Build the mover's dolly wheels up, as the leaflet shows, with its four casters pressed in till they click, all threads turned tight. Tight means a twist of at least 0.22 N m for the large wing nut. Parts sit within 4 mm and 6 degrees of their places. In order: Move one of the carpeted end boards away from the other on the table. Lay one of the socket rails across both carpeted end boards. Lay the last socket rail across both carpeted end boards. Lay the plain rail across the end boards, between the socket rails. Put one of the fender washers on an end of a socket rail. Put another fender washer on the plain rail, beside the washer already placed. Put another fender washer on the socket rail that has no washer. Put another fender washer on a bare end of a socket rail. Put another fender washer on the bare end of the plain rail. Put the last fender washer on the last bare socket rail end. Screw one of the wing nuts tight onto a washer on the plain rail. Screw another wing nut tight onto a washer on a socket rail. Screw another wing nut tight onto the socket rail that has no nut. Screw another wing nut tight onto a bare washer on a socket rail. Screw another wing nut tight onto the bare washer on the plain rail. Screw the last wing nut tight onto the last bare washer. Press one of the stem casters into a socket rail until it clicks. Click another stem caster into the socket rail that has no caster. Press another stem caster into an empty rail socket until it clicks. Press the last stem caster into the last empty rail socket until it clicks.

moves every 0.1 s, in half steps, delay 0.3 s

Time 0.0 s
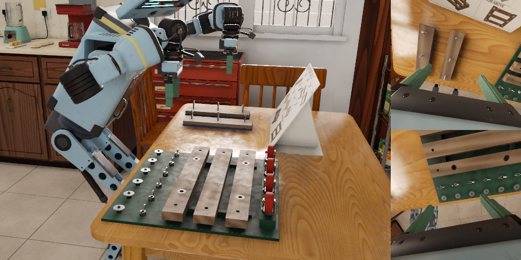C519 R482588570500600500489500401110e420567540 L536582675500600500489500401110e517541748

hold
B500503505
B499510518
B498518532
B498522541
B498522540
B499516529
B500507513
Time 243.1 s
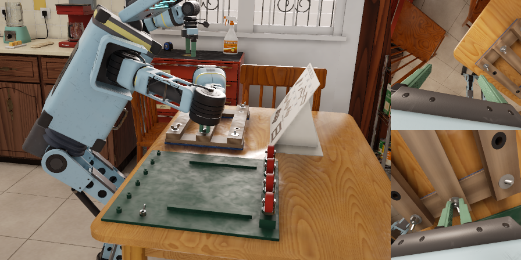C519 R509633625499600500588500452016e509585549 L495582769501600500524500403110e428554797

R502500499499570498500
R502500499500560500500
R502500499500546500500
R500500500500490500500
hold
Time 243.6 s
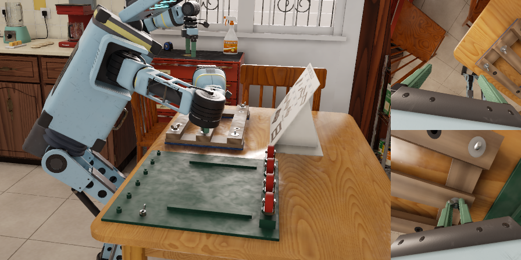C519 R510633626500600500530500405016e509587549 L495582769500600500524500403110e428554797

hold
hold
hold
R500500500500500500518
hold
hold
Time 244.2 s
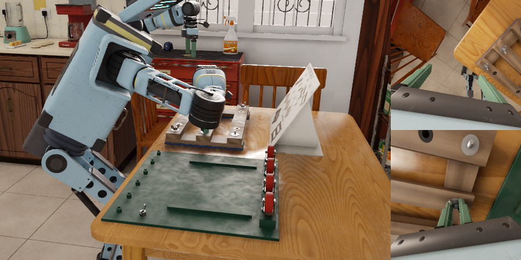C519 R510633626500600500525500403016e509587549 L495582769501600500524500403110e428554797

hold
hold
hold
R498488501
R499474498
R501462498
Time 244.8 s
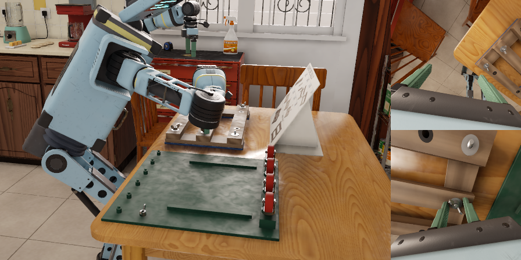C519 R510633626500600500525500403034e509587549 L495582769501600500524500403110e428554797

R506454492
R517452472500496500500
R529456448500492500500
R529470414500484500500
R524484389500476500500
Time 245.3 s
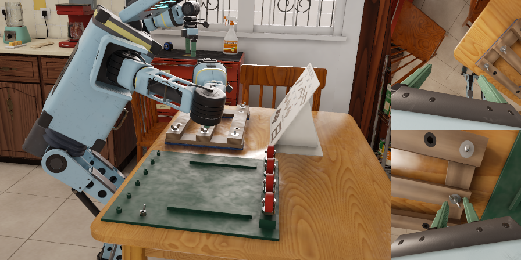C519 R510625625500600500525500403034e509584549 L495582769501600500524500403110e428554797

R513496373500470500500e397462399
R504502370500470500500e386458408
R490504372498470501500e376456418
R481504372498470501500
R471504373500470500500
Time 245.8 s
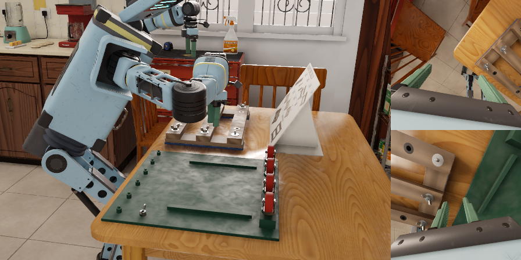C519 R516618601500600500541500409034e493575529 L495582769501600500524500403110e428554797

R463504375500470500500
R454504378498470501500
R450504379498470501500
R444504381500468500500e366456504
R441504384500468500500e377470513
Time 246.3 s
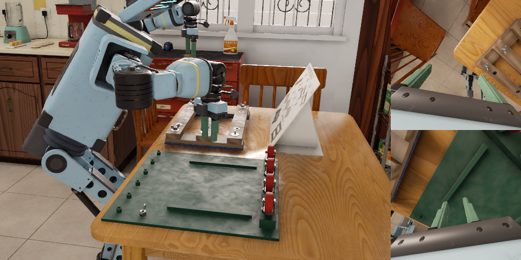C519 R511620567499600500565501424034e457562512 L495582769501600500524500403110e428554797

R437504385500470500500
R434504388498470501500
R430504389498470501500
R431504391500470500500e423494529
R429504392500470500500e433504528
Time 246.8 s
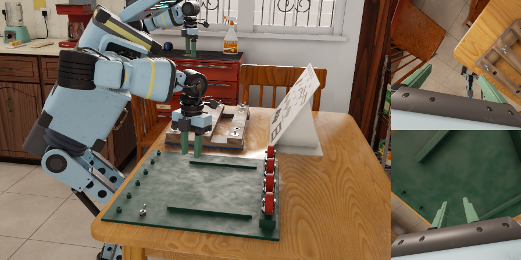C519 R495621535499600500583501444034e423551514 L495582769501600500524500403110e428554797

R429506394500470500500e445506525
R434514403498470501500e461510518
R444528414498472501500
R459546439498482501500
R474556460
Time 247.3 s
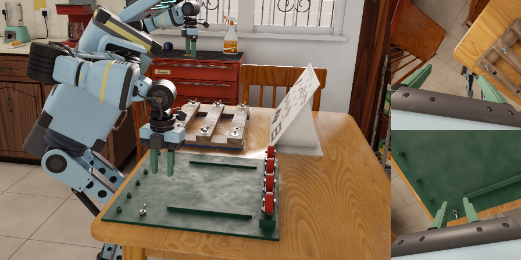C519 R476622506500600501595501469034e403549521 L495582769500600500524500403110e428554797

R489548482
R498532494
R502516499
hold
R500500500
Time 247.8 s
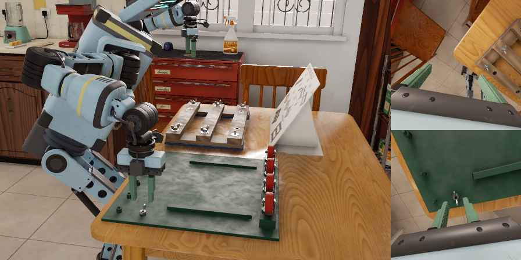C519 R466633491499600500598501482034e401553522 L495582769501600500524500403110e428554797

hold
hold
R500508500
R500516500
R500526500
R501532502e505520494
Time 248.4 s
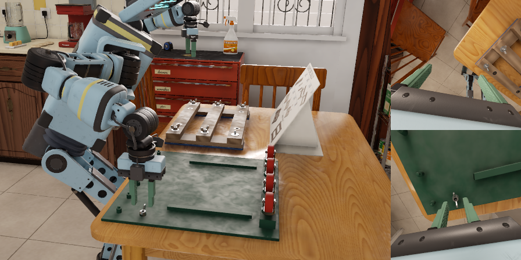C519 R466635491499600500598501482034e401554522 L495582769501600500524500403110e428554797

R501528502e499516498
R500520500
R498510501
hold
R501502502500500500475
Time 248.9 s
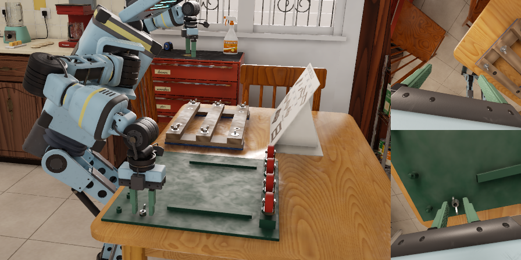C519 R466642491499600500598501482034e402557521 L495582769500600500524500403110e428554797

hold
hold
hold
hold
hold
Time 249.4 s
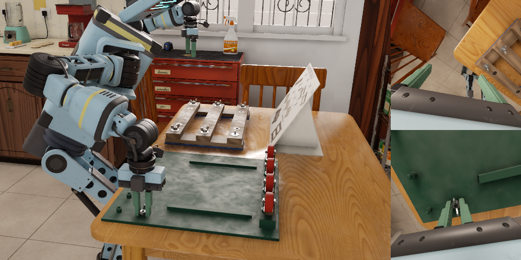C519 R466643492499600500598501482017e402557521 L495582769501600500524500403110e428554797

R499490498
R500476500
R501452502
R502432506
R509422516502500499500e490478509
R520428532502498499500
R534446553500496500500
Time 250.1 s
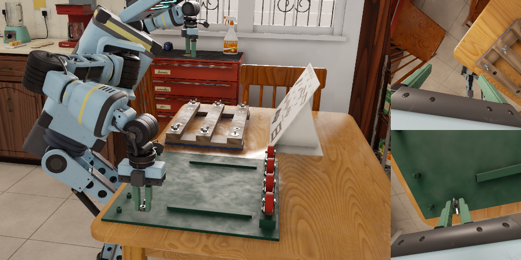C519 R466638492499600500598501482017e401555521 L495582769500600500524500403110e428554797

R544466573500494500500
R557484589500492500500
R563496600500492500500e544500479
R566502606502492499500e557510473
R567502608502492499500e566512470
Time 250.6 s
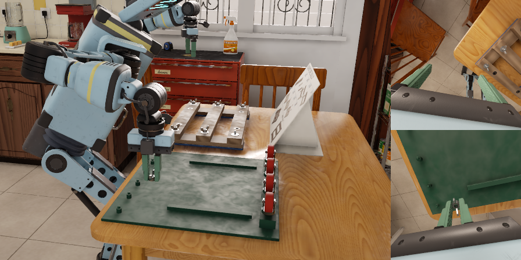C519 R473621502500600500599500485017e401549523 L495582769500600500524500403110e428554797

R567500608500492500500e580514468
R565500608500494500500e591518469
R565500608502494499500e600522473
R565502608502492499500e615530479
R563502609500492500500e625540486
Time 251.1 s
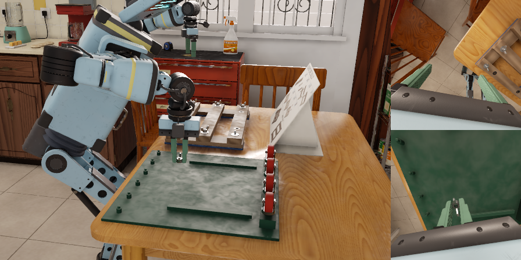C519 R491621530500600499600500492017e417550515 L495582769500600500524500403110e428554797

R561500609500492500500
R559500610502492499500
R560500612502492499500
R560500612500492500500
R558500612500492500500
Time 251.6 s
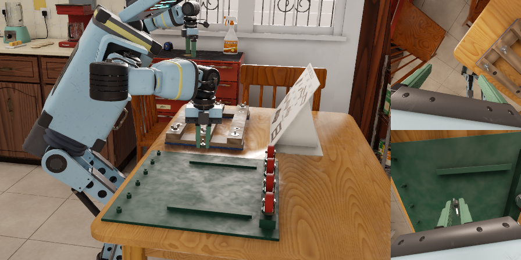C519 R508621560499600499600501499017e449559511 L495582769500600500524500403110e428554797

R556500613500494500500e626546567
R554500613502494499500e617532580
R553500611501492498500
R550500608499492498500
R544500593500494500500
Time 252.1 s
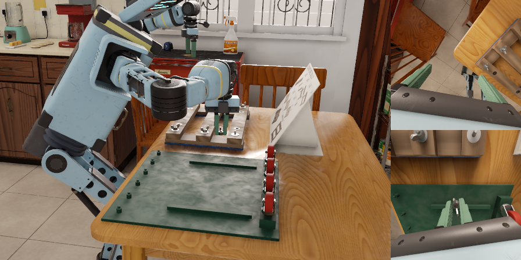C519 R523621590499600500600501506017e486573523 L495582769500600500524500403110e428554797

R535500577502494499500
R524500553
R515500531
R506500515
R501500504
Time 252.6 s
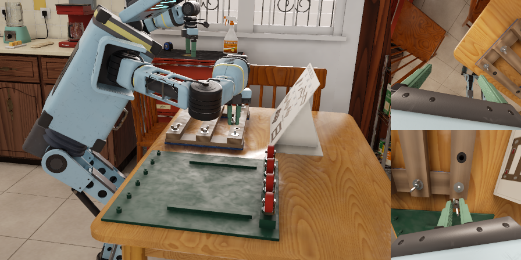C519 R536621616499600500599501512017e508579546 L495582769500600500524500403110e428554797

hold
hold
hold
hold
hold
R500510500
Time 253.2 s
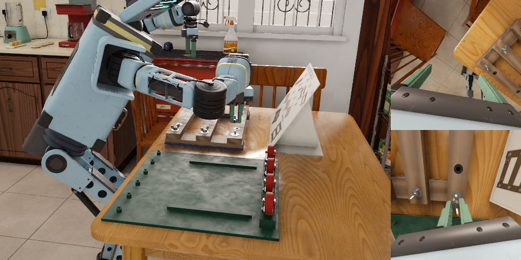C519 R538621620500600500599500512017e511580549 L495582769501600500524500403110e428554797

R500520500
R500532500
R501538498
R500530500500512500500
R500514500500526500500
R500506500500534500500
